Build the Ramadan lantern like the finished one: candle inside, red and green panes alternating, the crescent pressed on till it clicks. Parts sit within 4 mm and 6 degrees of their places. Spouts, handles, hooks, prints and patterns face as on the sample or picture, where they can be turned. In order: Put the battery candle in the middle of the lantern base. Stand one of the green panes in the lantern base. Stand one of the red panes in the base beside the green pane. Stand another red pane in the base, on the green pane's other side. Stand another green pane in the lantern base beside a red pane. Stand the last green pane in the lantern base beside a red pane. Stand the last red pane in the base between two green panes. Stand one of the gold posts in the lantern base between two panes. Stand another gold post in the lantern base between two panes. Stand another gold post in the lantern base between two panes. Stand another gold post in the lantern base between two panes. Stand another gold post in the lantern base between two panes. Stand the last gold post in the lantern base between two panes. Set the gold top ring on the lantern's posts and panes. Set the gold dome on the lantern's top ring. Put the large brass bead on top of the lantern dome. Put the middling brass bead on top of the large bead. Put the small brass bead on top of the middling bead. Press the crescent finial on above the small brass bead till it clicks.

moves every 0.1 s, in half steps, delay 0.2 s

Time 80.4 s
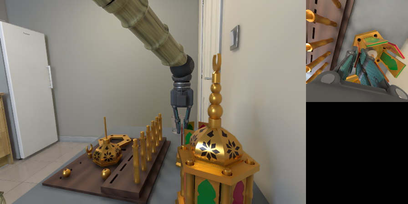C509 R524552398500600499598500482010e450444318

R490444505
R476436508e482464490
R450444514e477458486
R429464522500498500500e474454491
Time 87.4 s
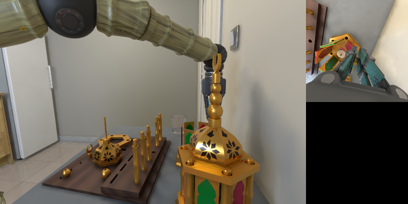C509 R555544404499600499598501482012e456466341

R499500502500500500510
R499500502500500500507
hold
R498500499
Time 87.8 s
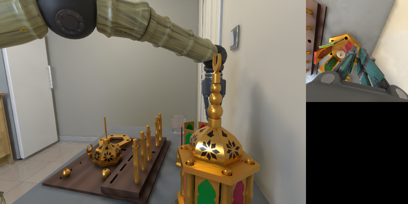C509 R555545405499600499598501482021e456466341

hold
hold
hold
hold
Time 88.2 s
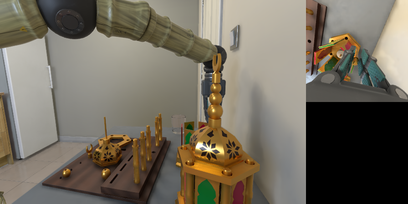C509 R555545404499600499598501483019e456466341

hold
hold
hold
hold
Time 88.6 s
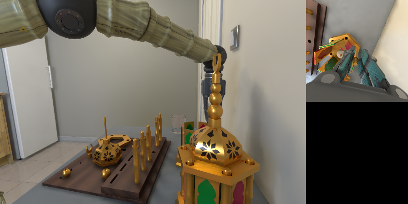C509 R555545404499600499598501482019e456466341

R500480500500500500503
R496460501
R474448508
R450448516
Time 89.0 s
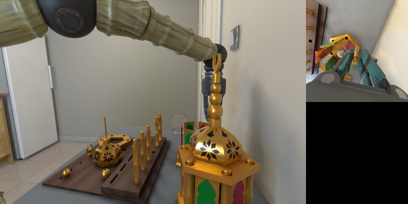C509 R555541405499600499598501482022e455464341

R428460524
R412478527500500500500e480428461
R405490530e478436465
R405496530500500500504e478444473
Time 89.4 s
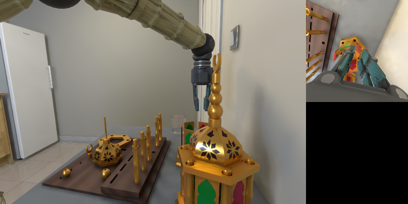C509 R540532409500600499598500483022e451448333

R405500530
R404502532
R407508531
R412514528
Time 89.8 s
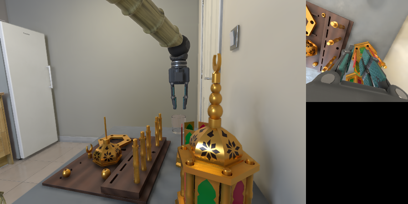C509 R519532416501600499598499482026e446436329

R428520524e492484497
R445524519e498496499
R466528512e501502503
R483524505e502506505
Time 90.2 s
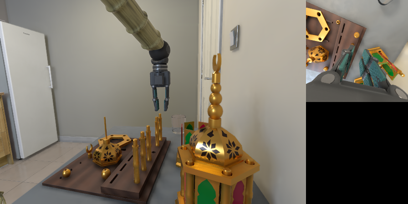C509 R503536421501600499598499483026e443430329

R495512502e503504503
Re502502501
hold
hold
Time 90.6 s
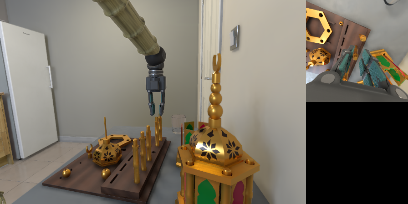C509 R501540422500600499598500483026e443431330

R500506500
R500514500
R498520499
R500524500
R500522500
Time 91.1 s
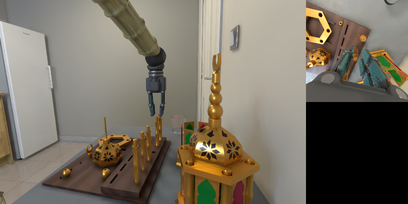C509 R501542422500600499598500483026e444432330

R500518500
hold
hold
R498500499499500502483
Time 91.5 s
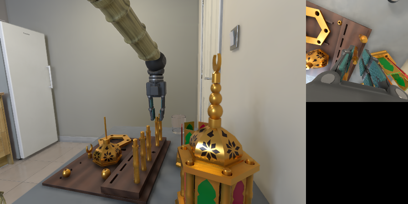C509 R501546422500600499598500483026e445434331

hold
hold
hold
hold
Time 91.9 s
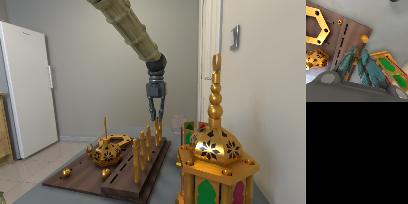C509 R501546421499600499598501483012e445434331

R499498502501500498496
hold
hold
R500500500
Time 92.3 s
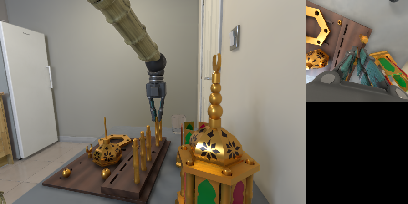C509 R501546422500600499598500483012e445434331

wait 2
R500482500
R500464500
R500444500
R503432499e488478485
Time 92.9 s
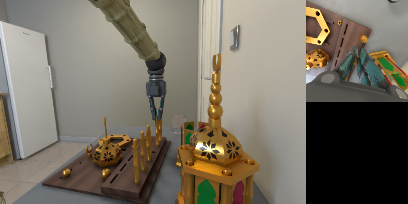C509 R501543422500600499598500483012e444432330

R511416493
R522408486
R536408476
R547420470
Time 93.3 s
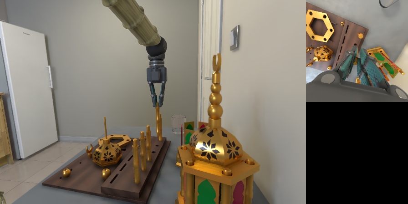C509 R504525420500600499598500483012e440426327

R561434460
R572450453e510516482
R577464449e518526485
R582476448500500500500
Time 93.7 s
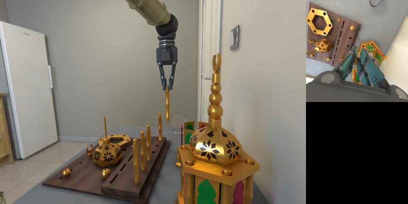C509 R517510411500600499598500483012e440426323

R584484447
R583490444
R582496446
R579502449
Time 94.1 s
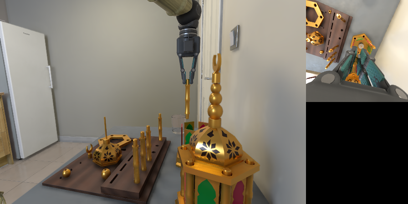C509 R535506399499600499598501483012e445433322

R566512455
R552518465
R533520480
R513520492
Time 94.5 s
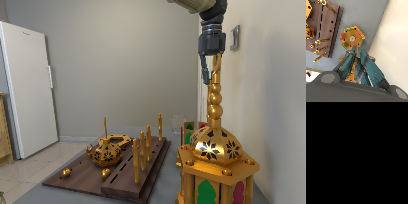C509 R550508389499600500598501482012e449442325

R503512499
hold
hold
R499506502e503508492
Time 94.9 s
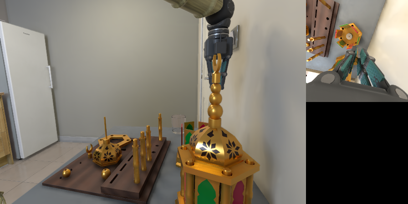C509 R552511388499600499598501483012e450444326

R497516501
R498532499
R500546500
R500560500
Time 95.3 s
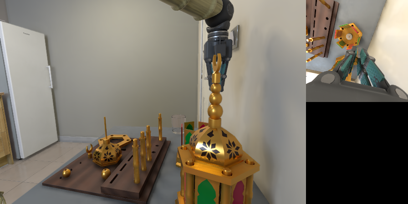C509 R552515388499600499598500483012e451446324

R500568500501500498500
R500572500
R498568499
R500556500
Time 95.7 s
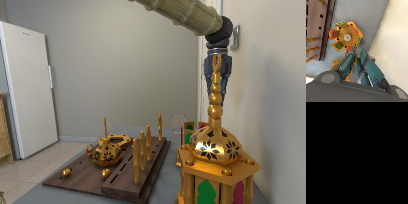C509 R552530388500600500598500483012e453451323

R499542502e510524497
R497532501
R498526499
R499522502
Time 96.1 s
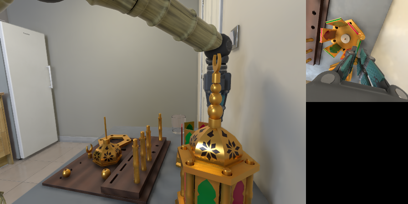C509 R552540388500600500598500483012e455455323

R499522502
R500514500
hold
hold
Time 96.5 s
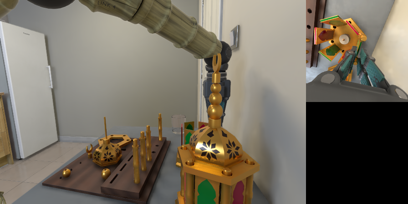C509 R552545388500600500598500483012e455457323

R499502502500500500510
R499502502500500500507
R500502500
hold
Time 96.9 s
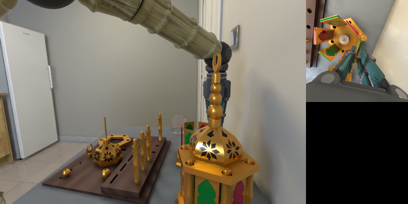C509 R552545388500600500598500483021e455457323

hold
hold
R499478502500500500503
R493456502
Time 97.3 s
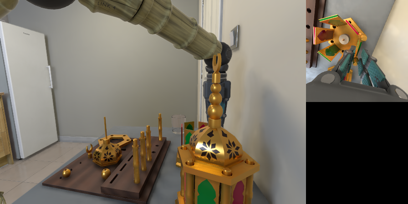C509 R552545388500600500598500483019e455457323

R470444502
R444444504
R418456503e472430452
R403472504499500502500e470434447
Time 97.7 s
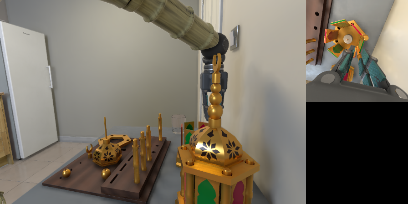C509 R546535388500600500598500483022e452447319

R396484506e468438453
R394488505499498502504e466442456
R394494507e467448461
R394498505e469454468
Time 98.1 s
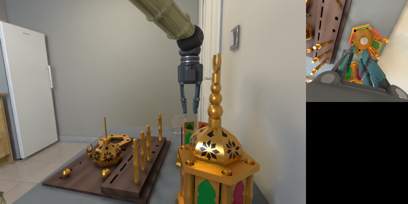C509 R524530389501600499599499483022e444433308

R396508506e471460473
R403516506e476468479
R420528504e485482488
R442538503e495494496
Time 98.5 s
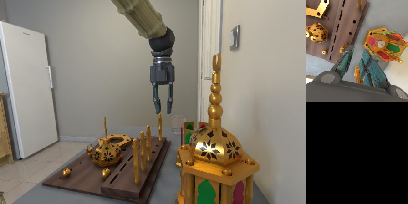C509 R502531391501600499599499484026e438423302

R467536503e504504501
R486528504
R496516501
hold
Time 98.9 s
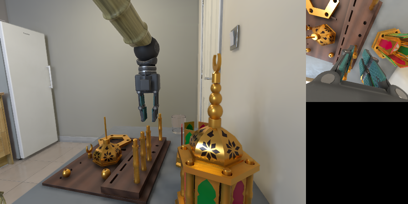C509 R493539391500600499599500484026e437423302

hold
hold
R499508502
R499514502
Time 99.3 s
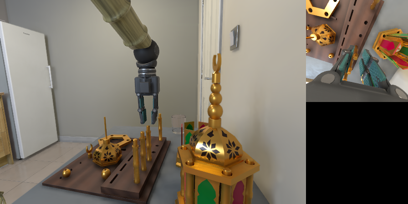C509 R493539391500600499599500484026e438423302

R500520500
R500524500
R500522500
R499516502
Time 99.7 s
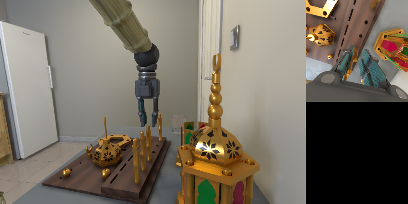C509 R493544391500600499599500484026e439425303

R497508501
hold
hold
R502500501500500500482
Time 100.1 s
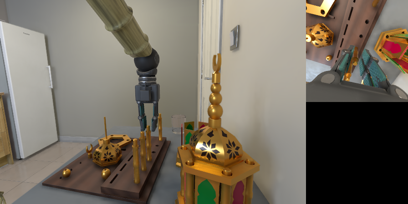C509 R493546391500600499599500484026e439426304

hold
hold
hold
hold
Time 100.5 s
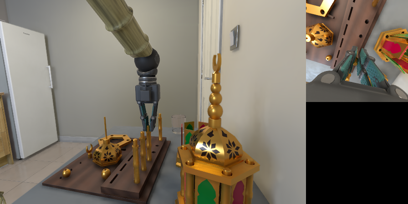C509 R493546391500600499599500484012e440426304

hold
R498480499
R499460502
R501440503e486482487
R507428505e486482487
R522416510
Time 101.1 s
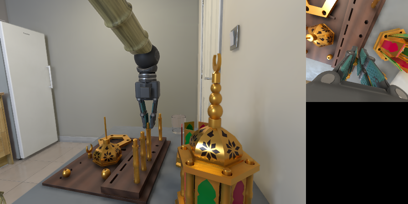C509 R493540391500600499599500484012e437423302

R536410519
R551416529
R566426536e510508539
R577440540e518520551
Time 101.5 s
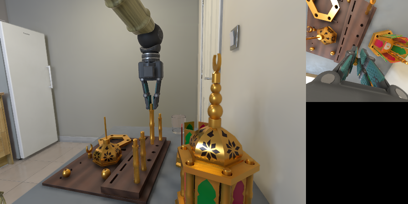C509 R499522394500600499599500484012e435419305

R583454542e523526561
R588462546e526534571
R590470546e529544580
R592478547
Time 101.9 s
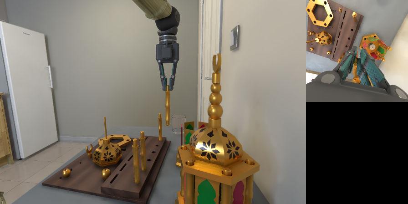C509 R516509403499600499599501484012e440426318

R588488546
R575508539
R558524529
R535530516
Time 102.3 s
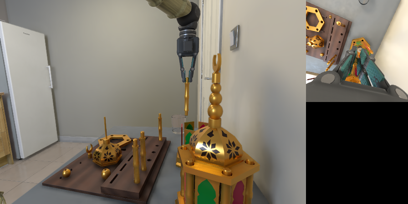C509 R536505413498600499599501484012e446439337

R515528505
R504516501
hold
hold
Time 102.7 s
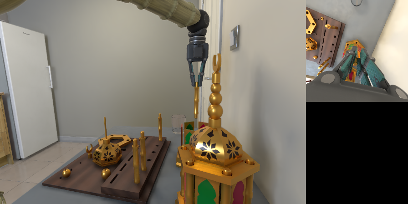C509 R543511416499600499599501483012e448445342

hold
R498506499
R496516499
R498532499501500498500
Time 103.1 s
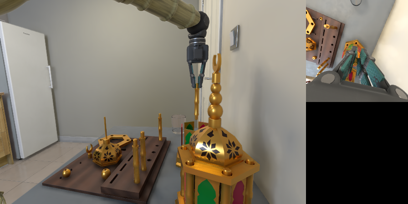C509 R543512416500600499599500483012e448445342

R498544499e510512491
R500558500e513524492
R500568500e515528495
R500574500
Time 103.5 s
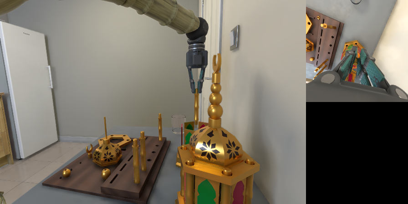C509 R542520416500600499599499484012e450448341

R500568500
R498554499
R498542499
R500530500
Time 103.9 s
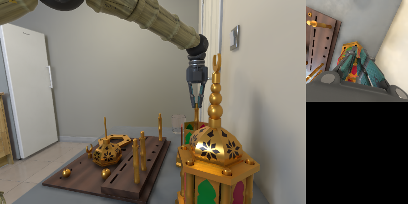C509 R542535416500600500599500483012e452453340

R500524500
R498524499
R497524501
R499514502
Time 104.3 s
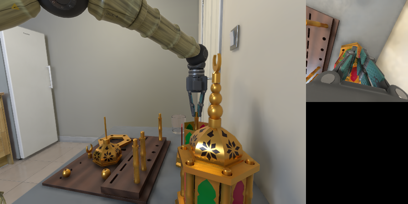C509 R542542416500600500599500483012e453456340

hold
hold
R500500500500500500510
R500500500500500500506
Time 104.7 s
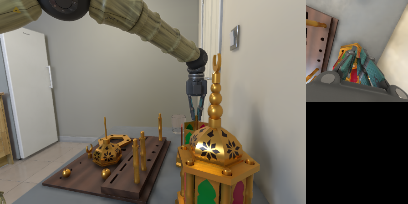C509 R542545416500600499599499483012e453457341

hold
hold
hold
hold
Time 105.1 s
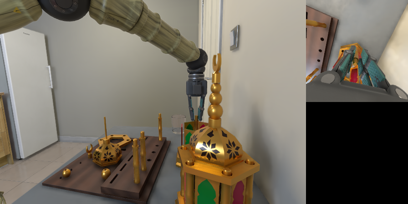C509 R542545416500600499599499484018e453457341

R500478500500500500504
R495456502e496482494
R469444517e488462492
R440452532e481448493
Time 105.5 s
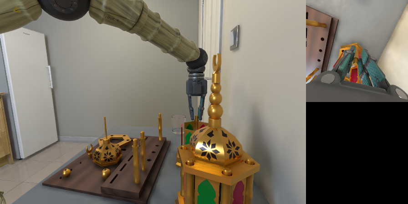C509 R542542416500600499599499483022e453454340

R420468548e477444498
R409490555499500502504e480454503
R404506556
R408512552
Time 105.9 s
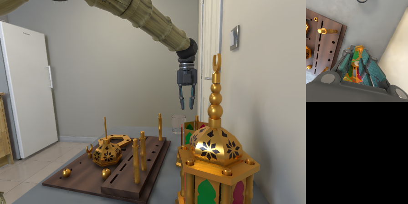C509 R528533424501600499599499484025e448443340

R420514546
R436518539
R457522525501500503500
R476522513
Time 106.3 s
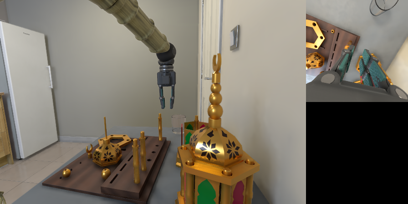C509 R510536434501600499599499483026e444436343

R490514503
hold
hold
hold
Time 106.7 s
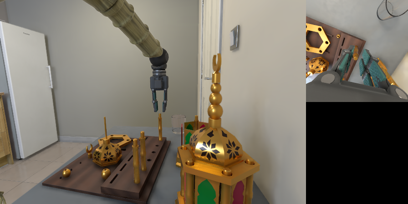C509 R505540437500600499599500483026e444437344

hold
hold
hold
R500506500
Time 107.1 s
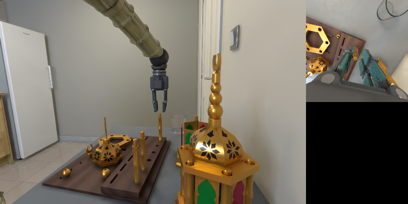C509 R505540437500600499599500483026e444437344

R500514500
R500522500e506514500
R500524500e508516501
R500522500
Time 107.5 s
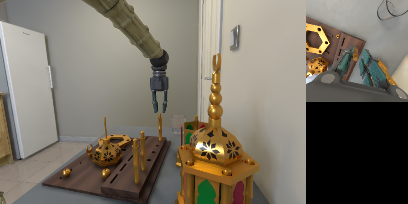C509 R505542437500600500599500483026e445438344

R499516502
R497508501
hold
R500500500
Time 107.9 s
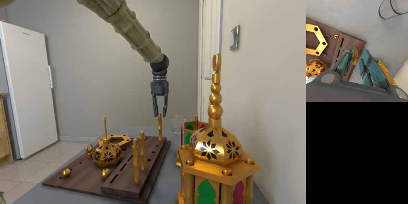C509 R505546437499600499599500483026e446440345

R500500500500500500482
hold
hold
hold
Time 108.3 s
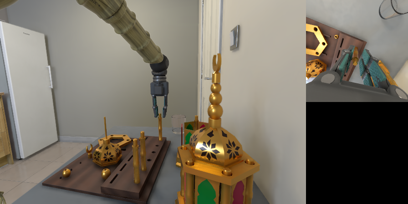C509 R505546437500600499599500483014e446440345

hold
hold
R500482500
R500464500
R499444497
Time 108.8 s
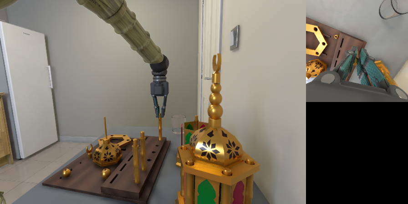C509 R505545437499600499599500483012e445440345

R503432492
R511420481e490470475
R518414468e491472465
R527418452
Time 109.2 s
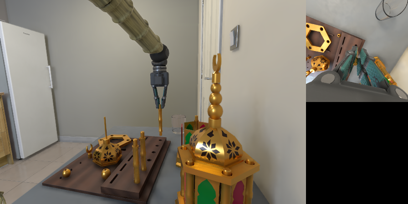C509 R506531435500600499599500483012e443433341

R534430440
R540440429
R544450422
R547460419e503496448
